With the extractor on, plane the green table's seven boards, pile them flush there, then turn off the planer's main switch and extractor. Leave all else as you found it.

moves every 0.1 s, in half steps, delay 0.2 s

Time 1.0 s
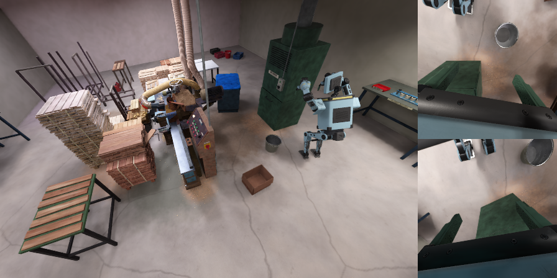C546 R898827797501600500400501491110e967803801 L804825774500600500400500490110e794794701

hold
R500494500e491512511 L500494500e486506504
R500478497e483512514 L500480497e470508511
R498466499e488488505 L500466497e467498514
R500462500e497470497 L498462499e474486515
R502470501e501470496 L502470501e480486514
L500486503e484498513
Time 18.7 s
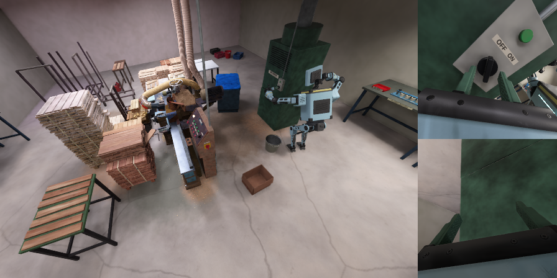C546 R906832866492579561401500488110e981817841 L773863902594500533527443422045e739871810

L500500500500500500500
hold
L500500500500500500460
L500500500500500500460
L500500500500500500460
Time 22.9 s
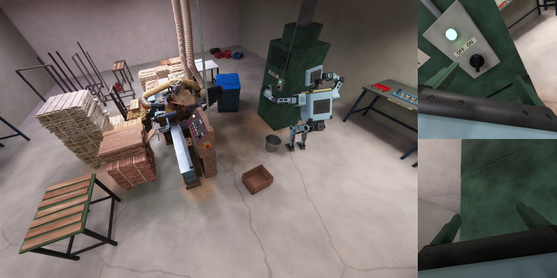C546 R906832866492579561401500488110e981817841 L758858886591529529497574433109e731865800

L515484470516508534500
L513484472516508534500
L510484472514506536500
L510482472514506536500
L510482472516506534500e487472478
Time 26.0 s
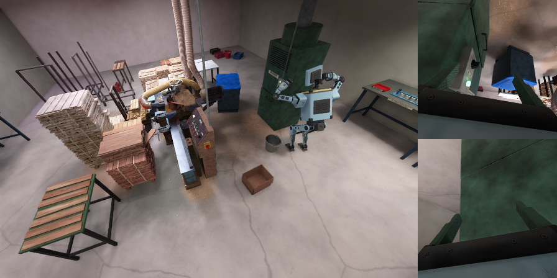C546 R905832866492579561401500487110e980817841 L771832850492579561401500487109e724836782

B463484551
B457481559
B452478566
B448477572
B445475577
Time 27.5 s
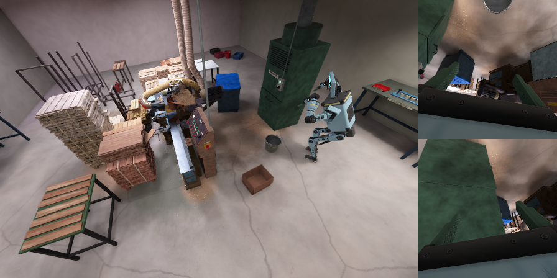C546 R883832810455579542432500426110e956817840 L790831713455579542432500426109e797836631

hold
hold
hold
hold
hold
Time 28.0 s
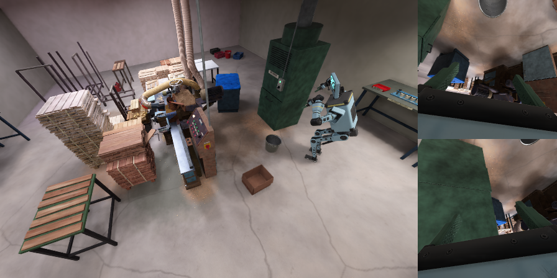C546 R883832807453579540435500424110e955817840 L794832706453579540435500424109e802836626

hold
hold
hold
B501501502
B504503507
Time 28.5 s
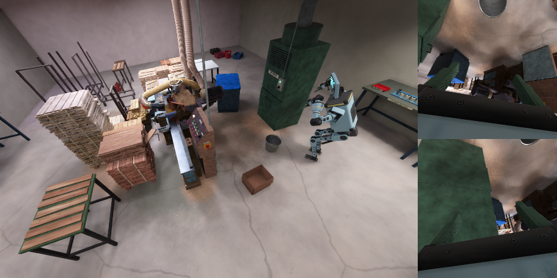C546 R883832807453579540435500424110e955817840 L794832706453579540435500424109e802836626

B507505513
B509508520
B512511526
B515513531
B518515537
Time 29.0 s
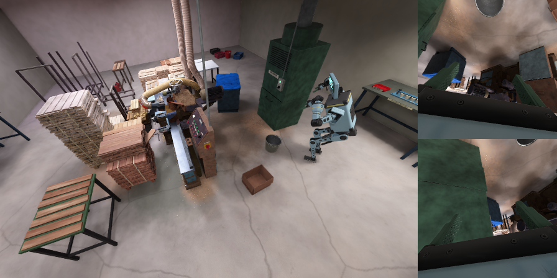C546 R872832804451579537440500420110e942817841 L789831698451579537440500420109e802836619

B520518543
B522520548
B524522552
B526524557
B529527562
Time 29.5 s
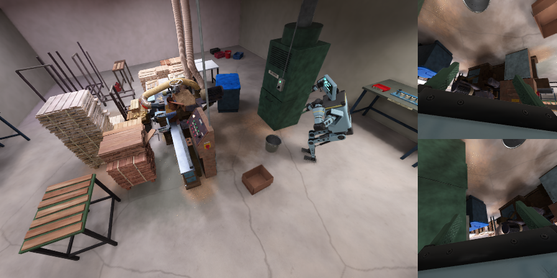C546 R840832792445579528454500411110e904817839 L776831673445579529454500411109e802836597

B531528566
B532530569
B533532573
B534533576
B536534579
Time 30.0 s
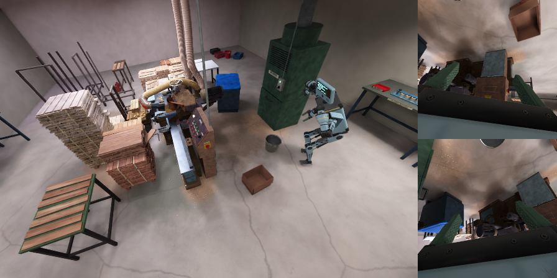C546 R798832764440579514477500403110e847817825 L765831633440579514477500403109e809836565

B537535581
B538536584
B538537585
B538538586
B538537585
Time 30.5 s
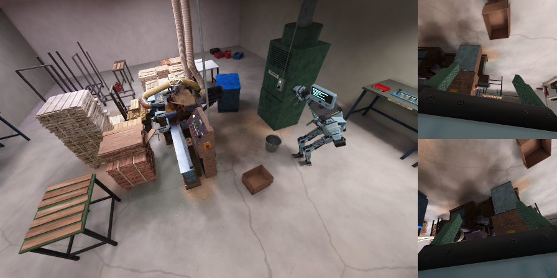C546 R757832716439579495508500400110e786817790 L766831581439579495508500400109e829836531

B539537586
B539537586
B539537585
B538537584
B537536583
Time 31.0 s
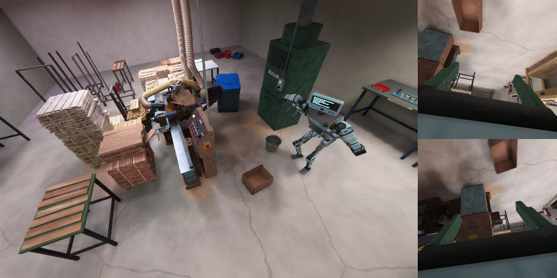C546 R732832655443579476539500408110e736817734 L784832530443579476539500408109e859836502

B536535580
B535533577
B534532575
B533531572
B532530569
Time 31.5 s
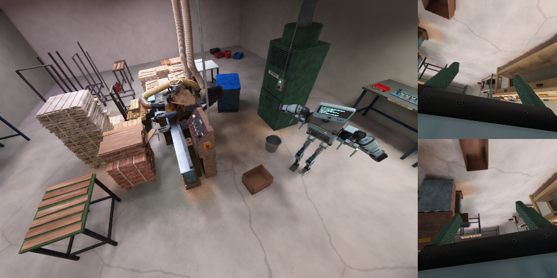C546 R728832594453579460565500424110e708817671 L814832490453579460565500424109e894836486

B530528564
B527525560
B525523556
B523521551
B522519546
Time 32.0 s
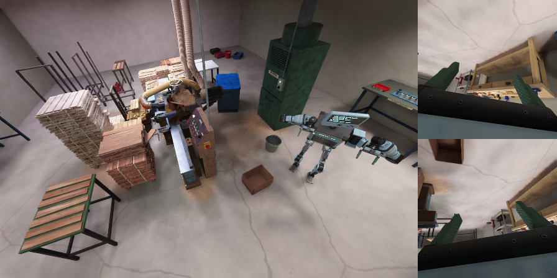C546 R738832547464579450581500441110e700817617 L846832466464579450581500441109e925836481

B519517540
B517515535
B514512529
B511509523
B508507517
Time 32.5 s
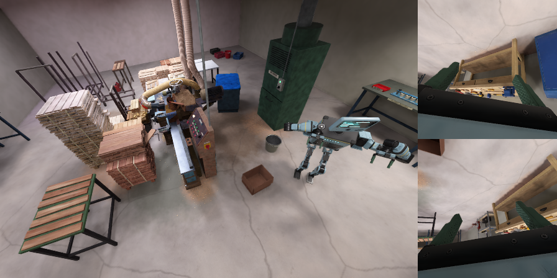C546 R749832519471579445589500454110e701817583 L868832455471579446589500454109e944836481

B505504511
B502502505
hold
hold
hold
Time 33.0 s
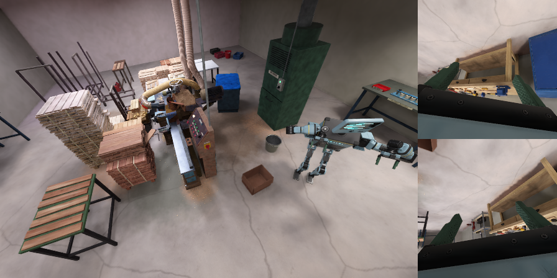C546 R752832513473579444590500457110e703817575 L873832453473579445590500457109e948836482

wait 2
B502500499
B506501497
B511502494
B516503492
B521503489
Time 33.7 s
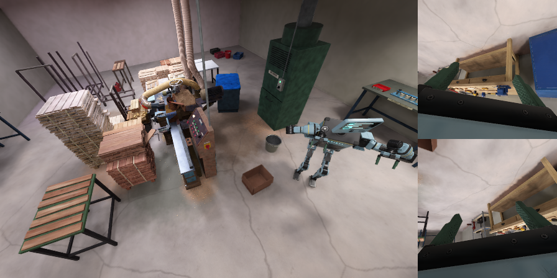C546 R752832513473579444590500456110e702817574 L872831452473579445590500456109e947836479

B526504487
B530505484
B534506482
B539506480
B544506478
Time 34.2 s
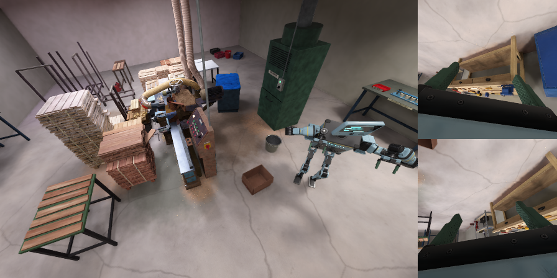C546 R744832504470579446588500452110e697817567 L861831438470579446588500452109e936836459

B547507476
B551508474
B555508471
B558508470
B561509468
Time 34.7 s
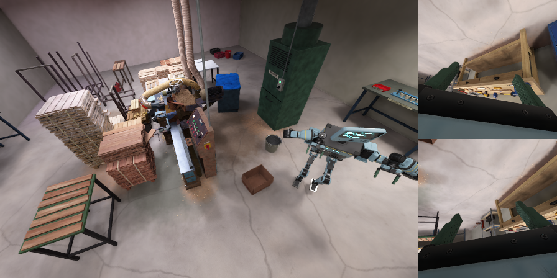C546 R729832489466579449583500444110e687817556 L840831412466579449583500444109e916836426

B564509467
B567509466
B568510465
B570510463
B572510463
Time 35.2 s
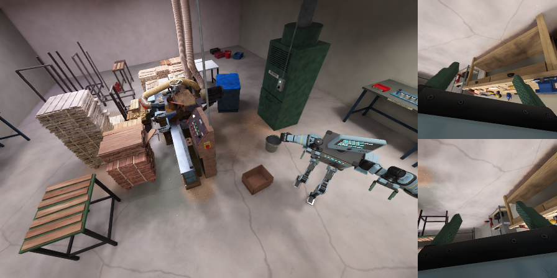C546 R707832471460579453576500435110e673817543 L807831381460579454576500435109e883836385

B573510462
B574510462
B575510461
B575510461
B574510462
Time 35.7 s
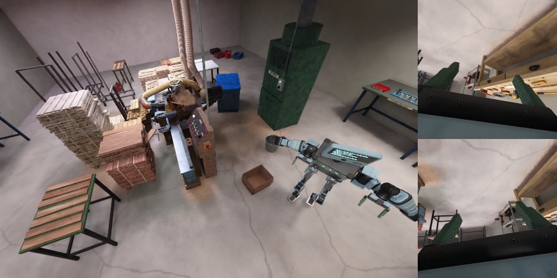C546 R678832454453579459566500425110e655817530 L765832351454579460566500425109e840836343

B574510462
B573510462
B572510463
B571510463
B569510464
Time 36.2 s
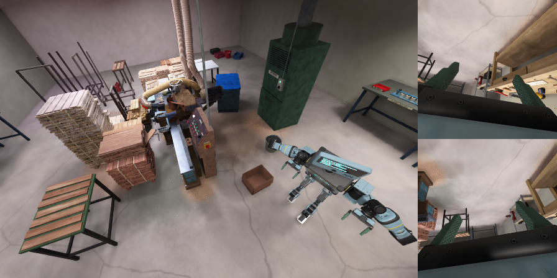C546 R647832441448579467554500416110e635817520 L718832327448579467554500416109e792836309

B567509465
B565509467
B562509468
B559509470
B555508472
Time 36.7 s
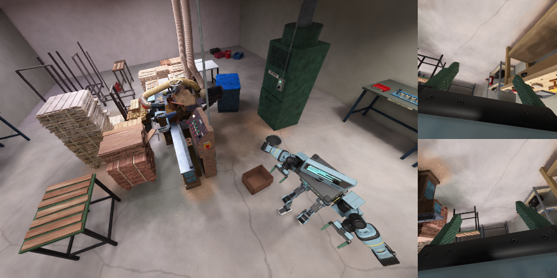C546 R617832434444579474543500410110e616817513 L672831311444579474543500409109e744836284

B551507473
B548507475
B544507477
B540506479
B535506482
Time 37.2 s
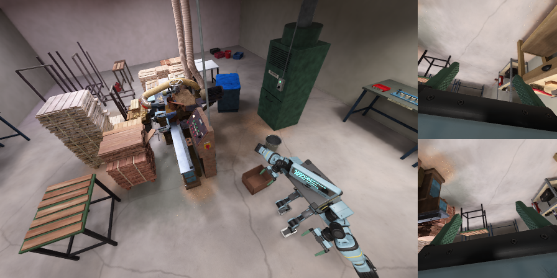C546 R593832431442579480533500406110e601817509 L636832303442579480533500406109e706836269

B531505484
B527504486
B522503489
B517503491
B512502494
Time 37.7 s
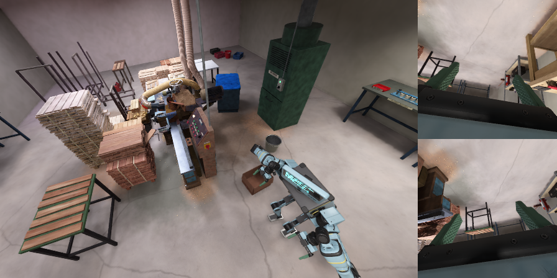C546 R579832430441579483527500404110e592817508 L613832299441579484527500404109e683836262

B507501496
hold
hold
hold
hold
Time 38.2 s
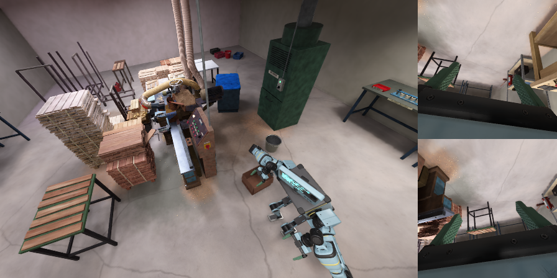C546 R575832430440579484525500403110e590817508 L607832299441579485525500403109e678836260

hold
hold
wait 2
B501500500
B504500499
B507500499
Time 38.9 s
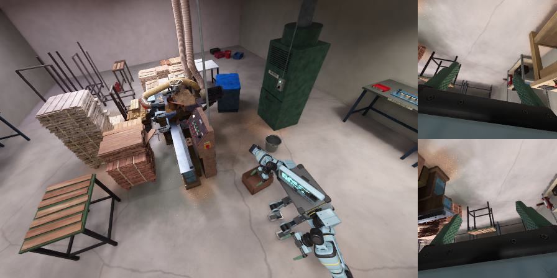C546 R575832430440579484525500403110e590817508 L607831299441579485525500403109e678836260

B511499498
B515499498
B519499497
B522499496
B525499496
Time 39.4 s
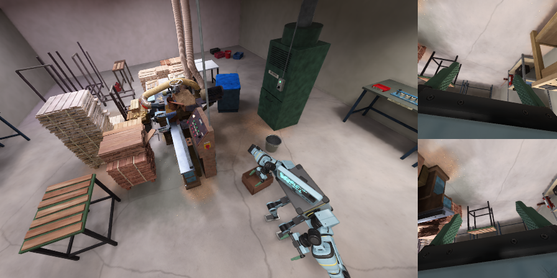C546 R570832430440579485525500403110e584817507 L601831299440579485525500403109e670836259

B528499495
B531499495
B535498494
B538498494
B541498493
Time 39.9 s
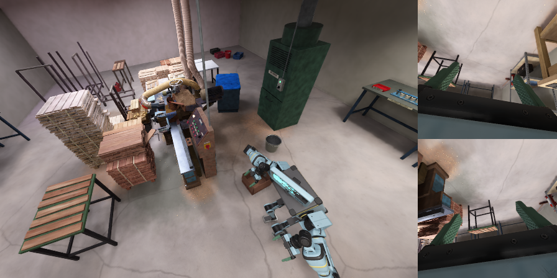C546 R556832429440579486523500403110e571817506 L585831297440579486523500403109e652836256

B544498492
B547498492
B550498492
B553497491
B555497491
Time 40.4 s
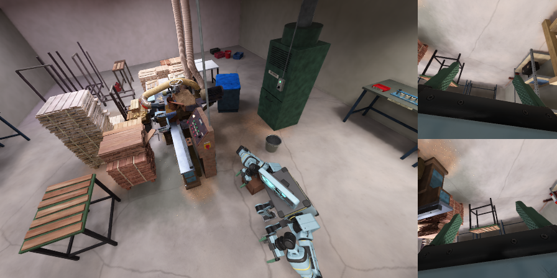C546 R533832428440579487520500402110e549817504 L559831295440579488520500402109e623836252

B557497490
B559497490
B562497489
B564497489
B566497489
